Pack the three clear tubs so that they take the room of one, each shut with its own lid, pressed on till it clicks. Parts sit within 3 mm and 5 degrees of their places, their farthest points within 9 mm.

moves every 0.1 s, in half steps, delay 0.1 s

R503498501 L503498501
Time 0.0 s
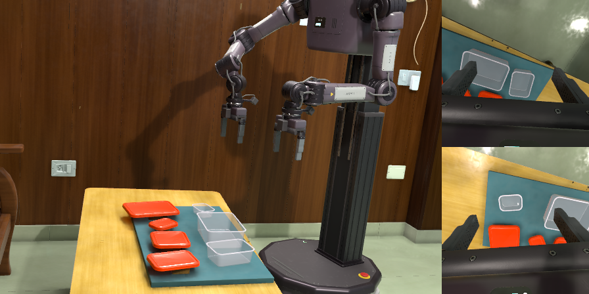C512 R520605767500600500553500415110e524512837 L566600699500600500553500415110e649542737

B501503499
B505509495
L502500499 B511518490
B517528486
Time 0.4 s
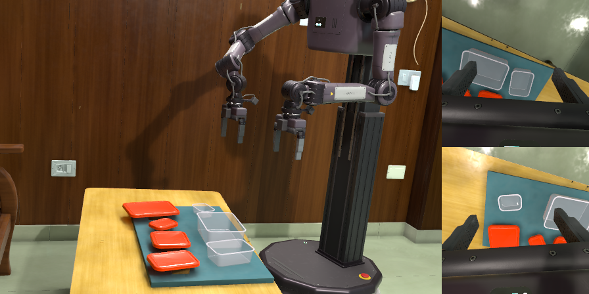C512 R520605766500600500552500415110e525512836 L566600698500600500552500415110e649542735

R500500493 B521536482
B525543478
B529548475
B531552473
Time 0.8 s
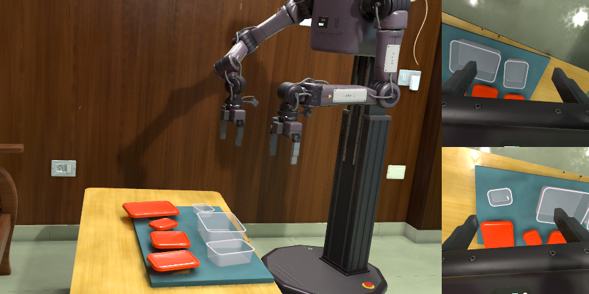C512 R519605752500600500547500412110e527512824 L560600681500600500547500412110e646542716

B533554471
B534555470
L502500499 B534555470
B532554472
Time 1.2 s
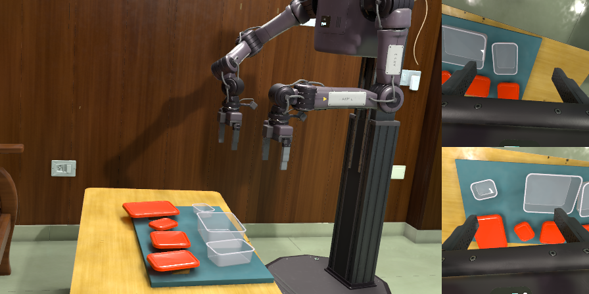C512 R515605734500600500539500408110e531512805 L550600659500600500539500408110e639542687

B530551474
B528547476
B524541478
B520533482
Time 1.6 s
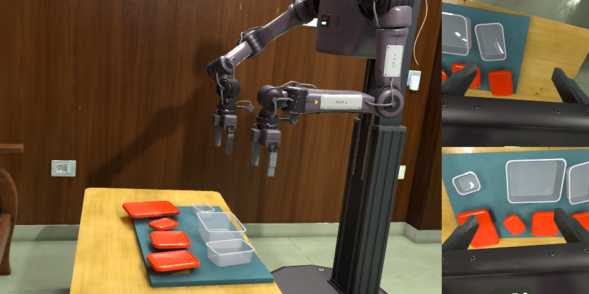C512 R511605715500600501530501405110e532512783 L539601638500600500530500405110e629542654

B515525486
B510517491
B504508496
hold
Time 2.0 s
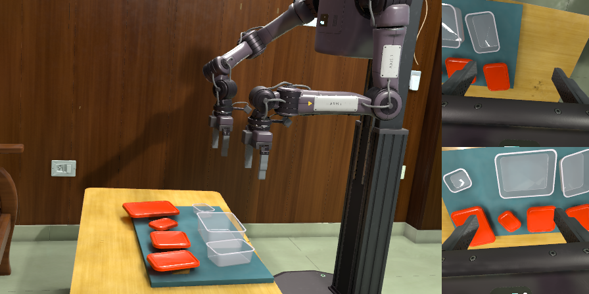C512 R509605709500600501527500404110e532512777 L535601631500600500528500404110e625542646

hold
hold
hold
hold
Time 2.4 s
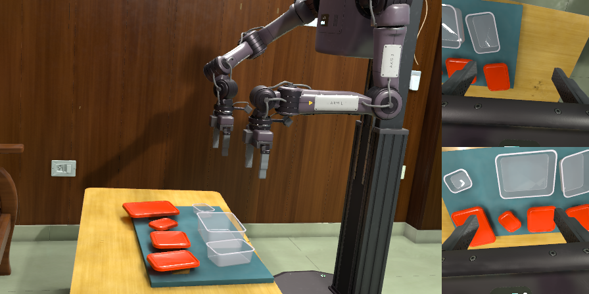C512 R509605710500600500528500404110e532512777 L535600632500600500528500404110e625542645

hold
hold
hold
hold
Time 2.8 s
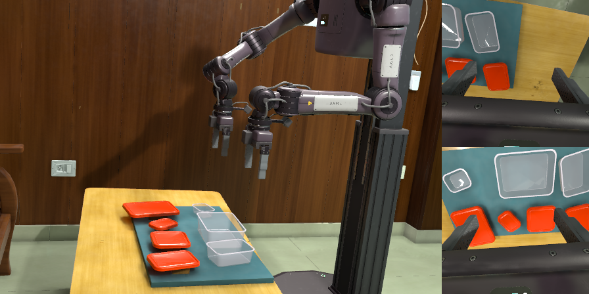C512 R509605710500600500528500404110e532512776 L535600632500600500528500404110e625542645

L498498501
L492496503499504503500
L480490506497510507500
L464484511495514510500
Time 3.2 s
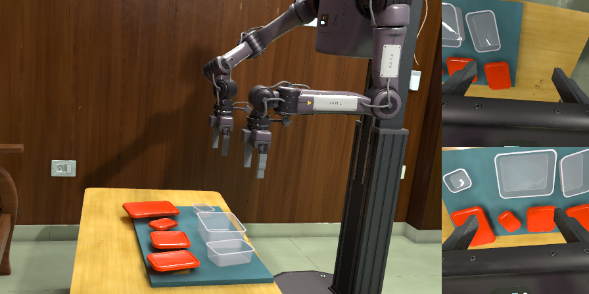C512 R509605710500600500528500404110e532512776 L533600633498600499524500403110e624542644

L452478518492520514500
L442472524492526517500
L433466533491532520500
L427462541489538524500
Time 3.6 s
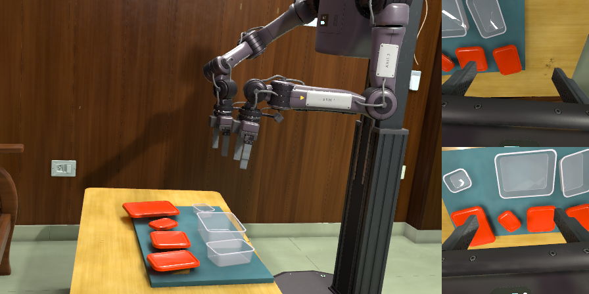C512 R509605710500600500527500404110e532512776 L522595637487599495509496400110e620542641

L425458550488542526500
L427456560488546526500e458494463
L432456569485552526500
R502498499 L442460577485556526500
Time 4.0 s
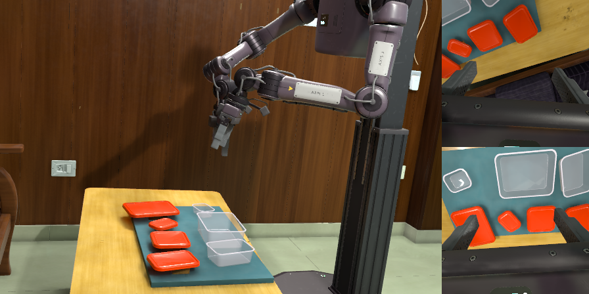C512 R509605710500600500528500404110e532512776 L505586649466594493477485404110e613541634

L453466584484560524500e452482454
L470474587483564522500e448476448
L490488582483566518500e451472448
L509506575481568512500e452468450
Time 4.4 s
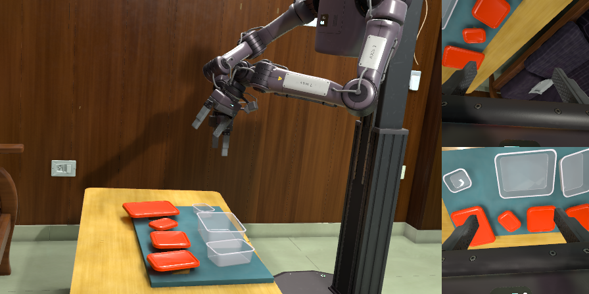C512 R509605710500600500527500404110e532512776 L496579670448585503436464432110e600536620

L530524559480568506500e453462447
L549538540478568499500e454456446
L564546523476574492500e452452450
L578544515474582488500e447446457
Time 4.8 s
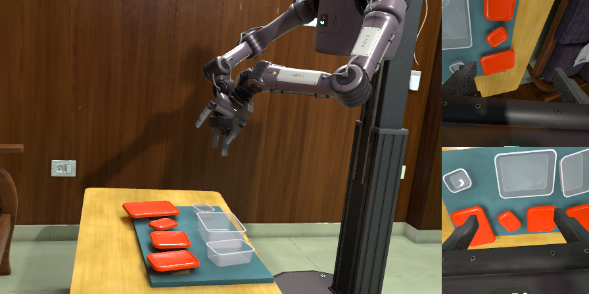C512 R509605710500600500528500404110e532512776 L503586679451586514414456474110e592529611

L588534509470592486500e443440465
L594522495466598484500e439436474
L587508476466598484500e437434483
L562488468470594486500e438430484
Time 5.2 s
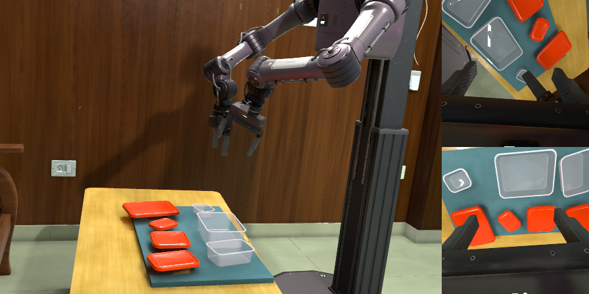C512 R509605710500600500528500404110e532512776 L524593678476596518421470554110e577512601

L527464471477590493500e440424491
L498442485485586502500e446422496
L482430497490582506500e451420498
L480428498491580508500e458420501
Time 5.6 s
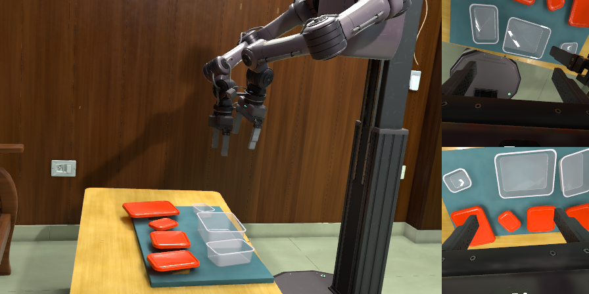C512 R509605710500600500527500404110e532512776 L526584674487598516465481592110e568500599

L485430495491578508500e465418501
L493434488490572506500e472418501
L497436483489568505500e477420505
L497440481489564502500e483424506
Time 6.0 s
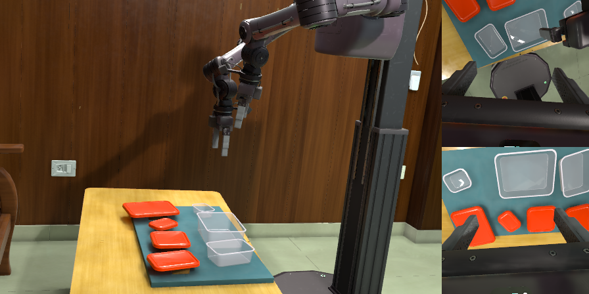C512 R509605710500600500528500404110e532512776 L523569672490598515522488597110e561482598

L501446478488558500500e490432504
L504450476488554500500e495436503
L506454475490548499500e497438507
L506458475490542499500e500442507
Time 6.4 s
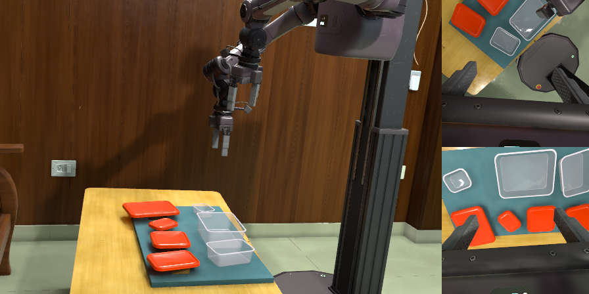C512 R509605710500600500527500404110e532513777 L523556666496600509565496576110e558462599

L507462477490538499500e499452510
L508466479492534498500e503458508
L506470480493528497500e503464508
L505474482493522497500e503470505
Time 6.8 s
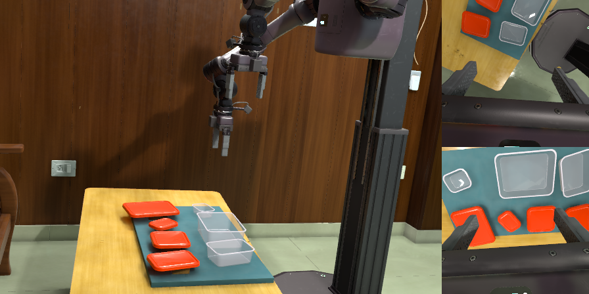C512 R509605710500600500528500404110e532512776 L524549662499600503583499556110e559452600

L506480487494518499500e501476506
L505486490496514498500e501482506
L505490492497508499500e500488504
hold
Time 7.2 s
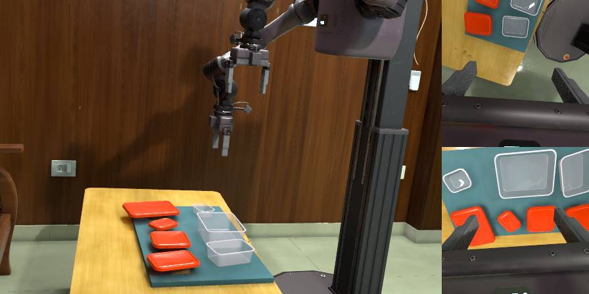C512 R509605710500600500528500404110e532512776 L524546659500600500588500547110e560448601

hold
hold
L503498501
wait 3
L504498500
hold
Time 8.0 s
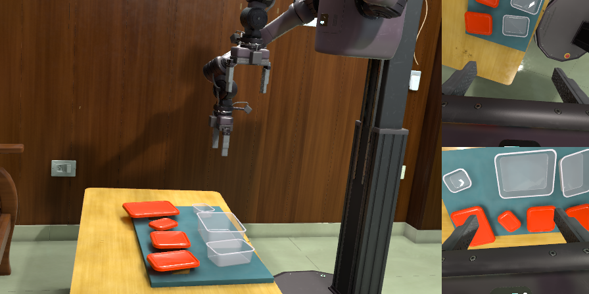C512 R509605710500600500528500404110e532512776 L524545659500600500588500547110e560447601

hold
R496490500500492500500 L502498499500502500483
R488480500500480500500
R476464499500462500500
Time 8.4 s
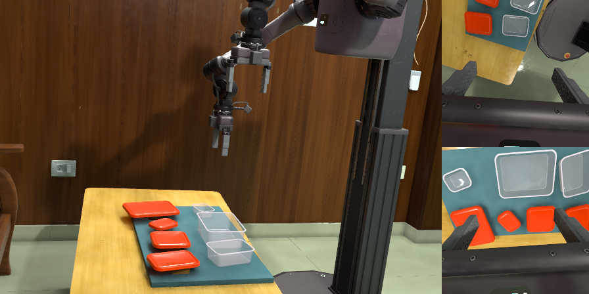C512 R509604710500600500530500405110e532512776 L525545659500600500589500546110e560447601

R464450499500446500500
R453438496500432500500e455440488
R448430497500424500500e443412484
R447424498501420502500e449406483
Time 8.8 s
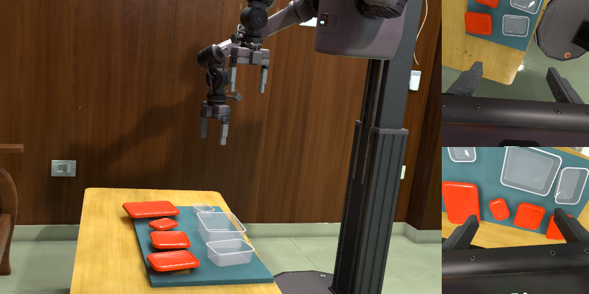C512 R499592709500600500570500428110e523498775 L524545659500600500589500546093e560447601

R448426500501420502500e462416481
R447426498500420500500e471424480
R447426498500420500500e476428477
R447426498500420500500e478424469
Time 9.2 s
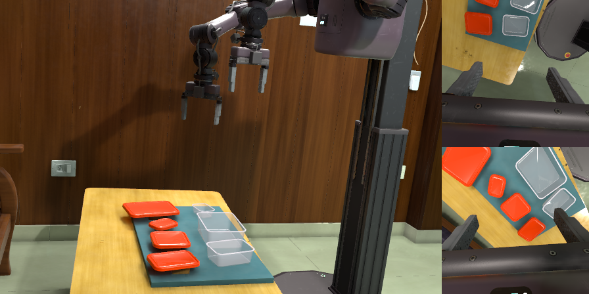C512 R488578709500600500597500475110e517484772 L524545659500600500589500546093e560447601

R446426496500420500500e482412464
R446426496500420500500e487414461
R447428498501420502500e493428459
R454432498501428502500e497446462
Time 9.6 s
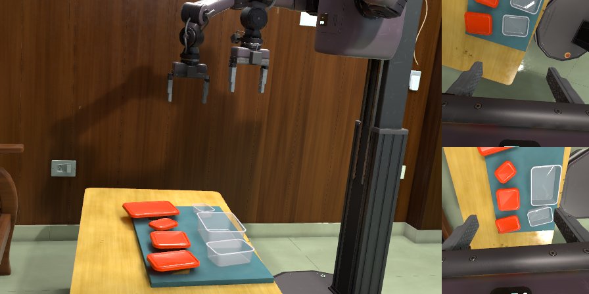C512 R474560708500600500591500542110e513462765 L524545659500600500589500546093e560447601

R461442498500438500500e499460465 L503498501
R474460500500456500500
R486476500500474500500
R496490500500488500500
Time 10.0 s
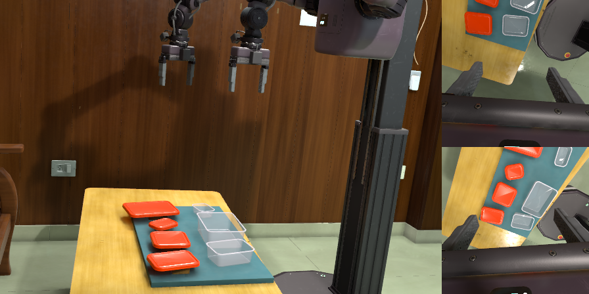C512 R466549708500600500568500573110e514456761 L524545659500600500589500546093e560447601

hold
hold
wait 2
R504498500
R507498500
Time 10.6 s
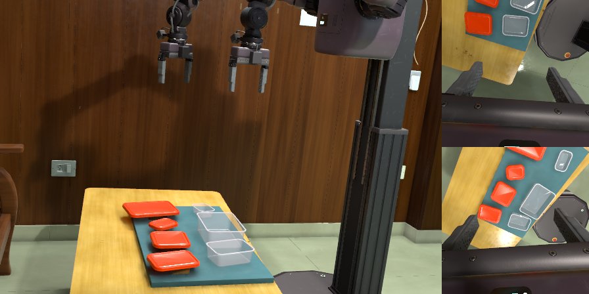C512 R465548708500600500564500577110e514455760 L524545659500600500589500546093e560447601

hold
hold
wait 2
R503504501e499508491 L502504499e498508501
R503512501e499514491 L502512499e498514501
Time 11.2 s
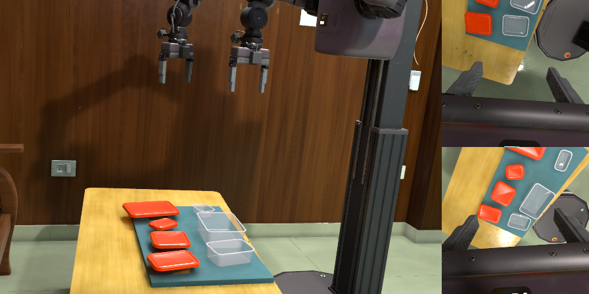C512 R466548708500600500564500577110e514455761 L524545659500600500589500546093e560447601

R503518501e499522491 L503518501e498520501
R502522499e499528491 L503524501e498526501
R503528501e499536491 L503530501e498534501
R503534501e499540494 L504536500e498540501
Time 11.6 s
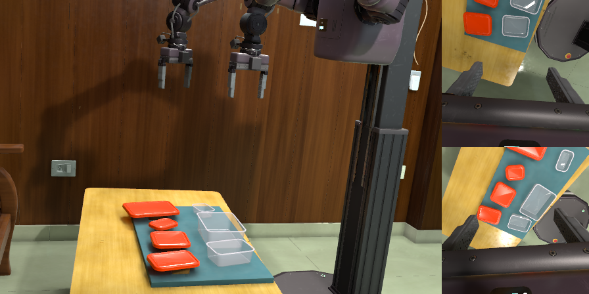C512 R466554708500600500564500577110e514461760 L524551659500600500589500546093e560453601

R503540501e497544492 L502540499e498542501
R503546501e499546491 L502546499e497544502
R504548500e499548491 L503546501e497546502
R504546500e497548492 L503544501e497546502
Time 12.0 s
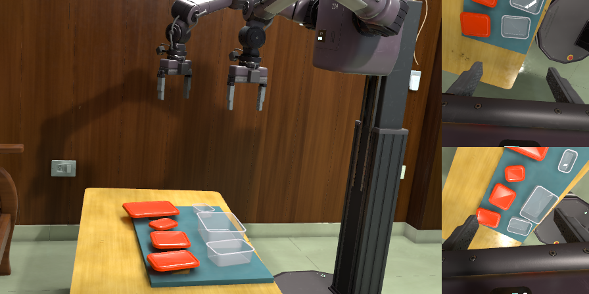C512 R466563708500600500564500577110e514468760 L524560659500600500589500546093e560460601

R503536501e497542492 L503538501e498540501
R503534501e499540491 L503536501e498538501
R503536501e499542491 L503536501e498540501
R503538501e499542491 L502538499e498542501
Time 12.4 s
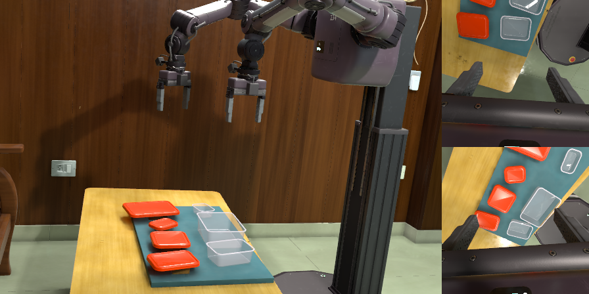C512 R466574708500600500564500577110e513479760 L525570659500600500589500546093e560472601

R503536501e500542493 L502536499e500540500
R504540500e499546494 L503542498e498544501
R503536501e499542494 L503536501e498540501
R503534501e499540491 L503534501e498538501
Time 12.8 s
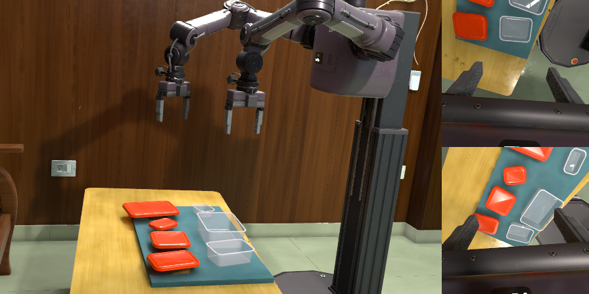C512 R466582708500600500564500577110e513486760 L525578659500600500589500546093e560478601

R502538499e499542491 L503538501e498540501
R503540501e499544491 L502540499e498542501
R503536501e499542494 L502538499e498542501
R503534501e499540494 L503536501e498538501
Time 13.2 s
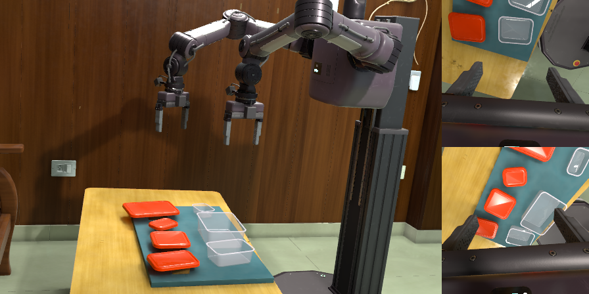C512 R466591708500600500564500577110e513497760 L524588659500600500589500546093e560489601

R503534501e500538493 L503532501e499536503
R503538501e500542493 L503536501e498542501
R502538499e497544492 L503540501e498544501
R502538499e497542492 L502540499e498540501
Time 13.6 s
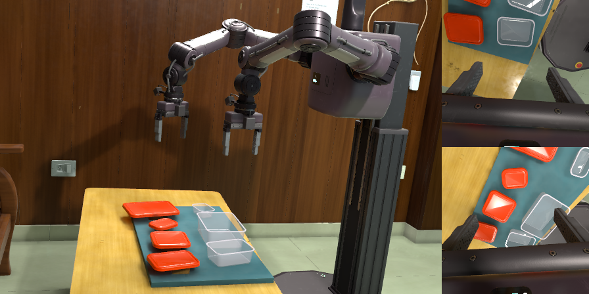C512 R466599708500600500564500577110e514503760 L525595659500600500589500546093e560496601

R503534501e499538494 L502534499e498536501
R503530501e499536494 L503530501e498534501
R503532501e499536494 L503532501e498534501
R503532501e500536493 L502532499e499536503
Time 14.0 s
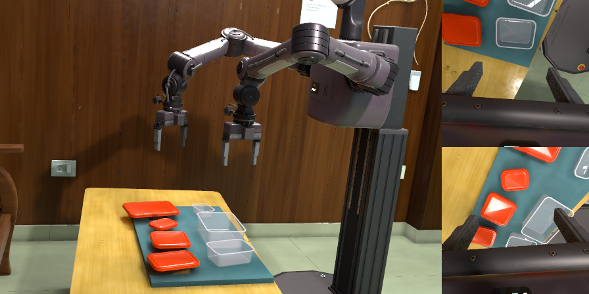C512 R466607708500600500564500577110e513513760 L525604659500600500589500546093e560505601

R503536501e500542493 L502538499e499540503
R502540499e499546494 L503542501e498544501
R502538499e499544494 L501538502e498542501
R503538501e499542494 L500538500e498542501
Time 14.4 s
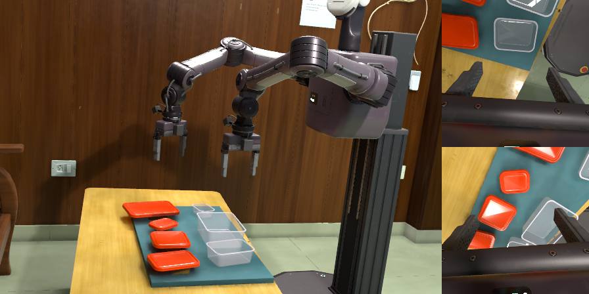C512 R466615708500600500564500577110e513520760 L525612659500600500589500546093e560512601

R504536500e499540494 L502536499e498540501
R503534501e499538494 L502534499e498538501
R503532501e499538494 L503532501e498536501
R503532501e499536494 L503532501e498536501
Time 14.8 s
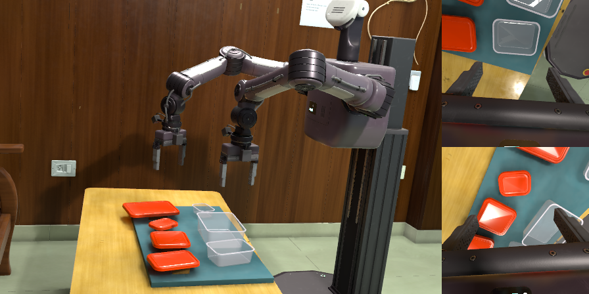C512 R466623708500600500564500577110e513528760 L524620659500600500589500546093e560520601

R503530501e500534493 L502532499e499534503
R503534501e500540493 L502536499e499538503
R502540499e499546494 L503540501e498544501
R500538500e499544494 L501538502e498542501
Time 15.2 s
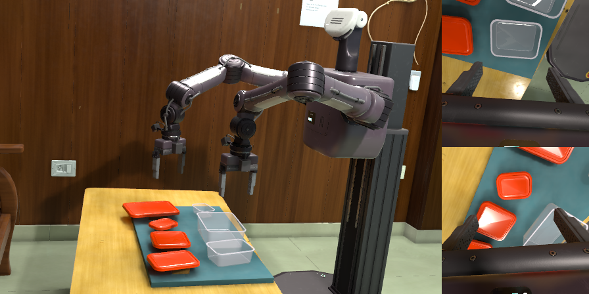C512 R466632708500600500564500577110e513538760 L525629659500600500589500546093e560531601

R501538502e499542494 L502538499e498542501
R503538501e499542494 L502538499e498540501
R502534499e499540494 L503534501e498538501
R502532499e499538494 L503532501e498536501
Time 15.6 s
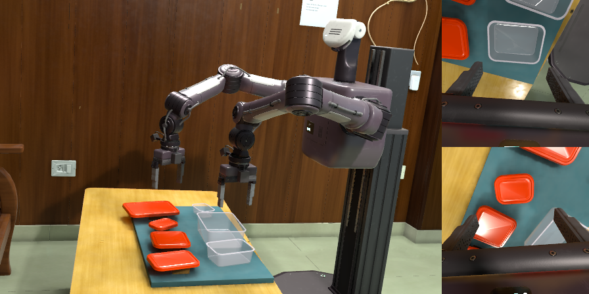C512 R466641708500600500564500577110e513547760 L525638659500600500589500546093e560539601

R503530501e499534494 L502532499e498534501
R503526501e500532496 L502528499e499532503
R503520501e500530496 L500520500e503530501
R503514501e500524496 L501514502e501522502
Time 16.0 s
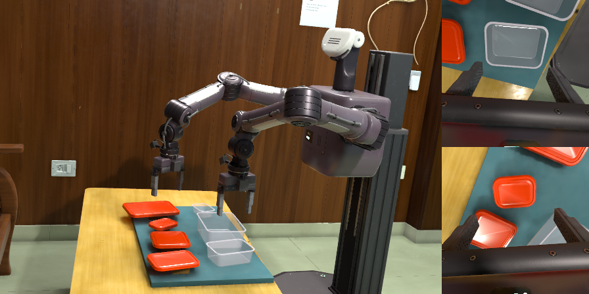C512 R466647708500600500564500577110e513552760 L525643659500600500589500546093e560544601

R502506499 L503508501
hold
L502500499
hold
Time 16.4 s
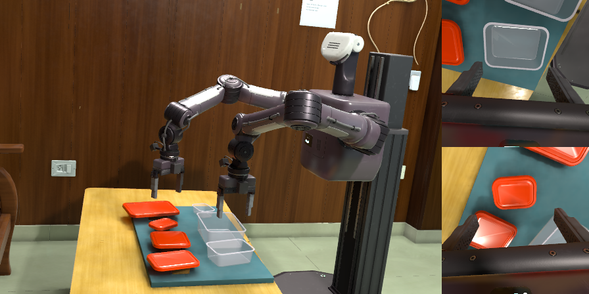C512 R466648708500600500564500577110e514555760 L525645659500600500589500546093e560547601

hold
R501500502
R503508501e500512496 L502508499e498512501
R503522501e500526496 L503524501e498526501
R503538501e499540494 L501538502e497540502
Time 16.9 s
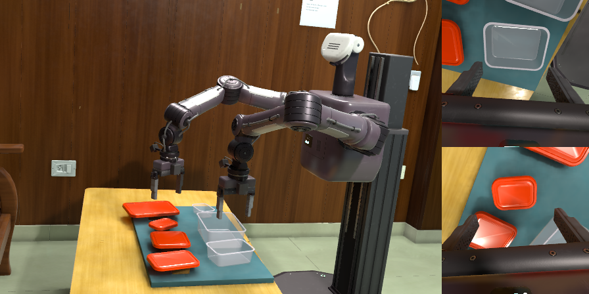C512 R466651708500600500564500577110e514557760 L525647659500600500589500546093e560549601

R500546500e499546494 L500546500e497546502
R502548499e499548494 L502548499e497546502
R503540501e499544494 L503540501e498542501
R503532501e500538496 L503532501e500538500
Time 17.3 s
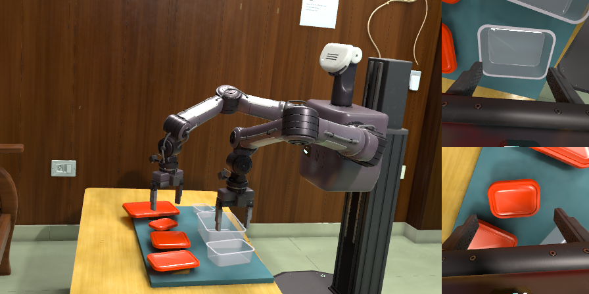C512 R466660708500600500564500577110e513565760 L525657659500600500589500546093e560557601

R503520501e501530497 L502520499e502530499
hold
hold
hold
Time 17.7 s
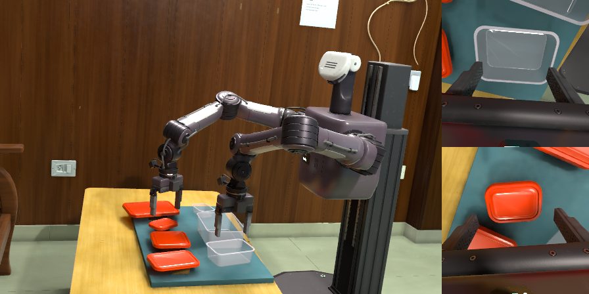C512 R466664708500600500564500577110e514570760 L525660659500600500589500546093e560563601

hold
hold
R498516501 L501516502
R498534501501502502500 L501532502
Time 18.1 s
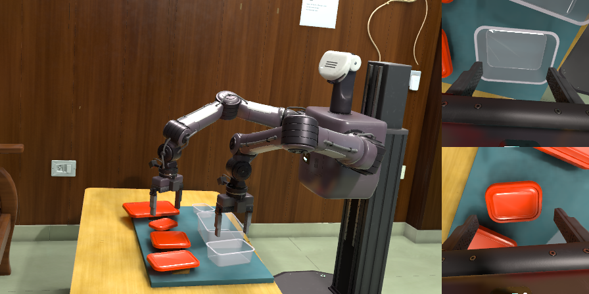C512 R466665708500600500564500577110e513571760 L525662659500600500589500546093e560563601

R498542501 L501540502
R497536499500502500500 L500536500500498500500
R498520501 L500520500
hold
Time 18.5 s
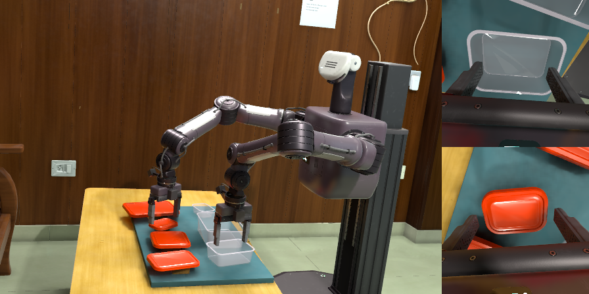C512 R465673708500600500565500576110e513575758 L524669659500600500588500547093e558567602

R503498501 L503498501
hold
R502500499 L502500499
R502506499 L502510499
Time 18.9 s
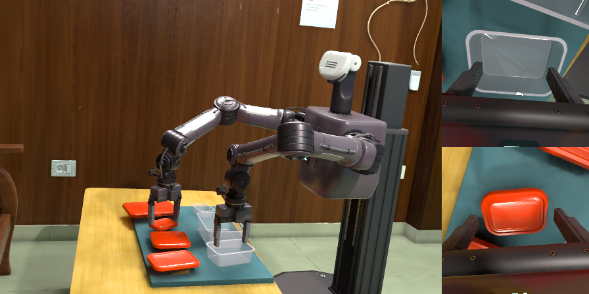C512 R465673708500600500565500576110e513575758 L524669659500600500588500547093e558567602

R503510501 L502518499
R503512501 L501522502
R502512499 L501520502
L502512499
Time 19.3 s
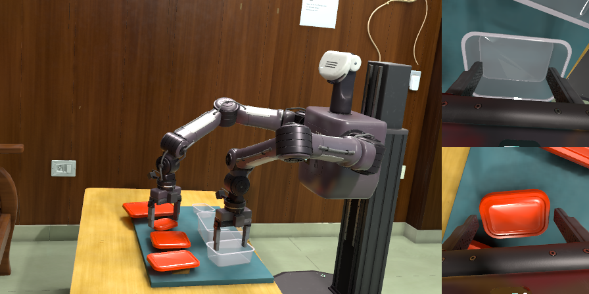C512 R465675708500600500565500576110e513577758 L525673659500600500588500547093e557570603

hold
hold
R501498502500502500492 L503498501500502500516
hold
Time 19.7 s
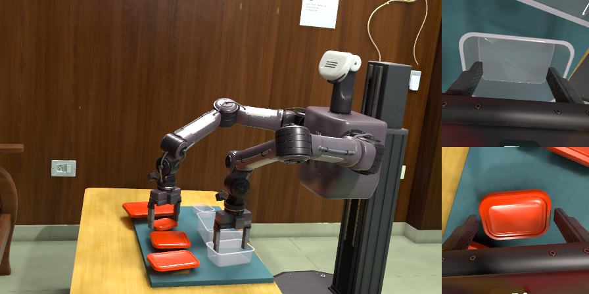C512 R465676708500600500565500576110e513577758 L525674659500600500589500546093e557570603

L500500500
hold
hold
R503500501500500500491
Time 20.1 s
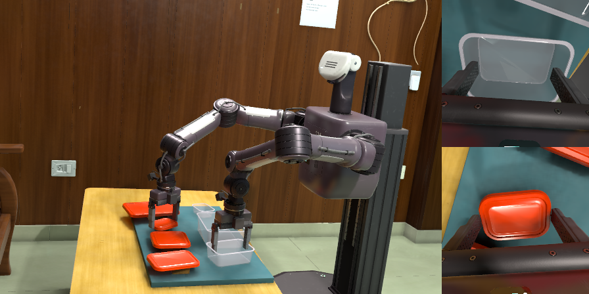C512 R465676708500600500566500575102e513577758 L524674659500600500589500546107e557570603

hold
hold
hold
R503498501500500500492
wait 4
R500498500
hold
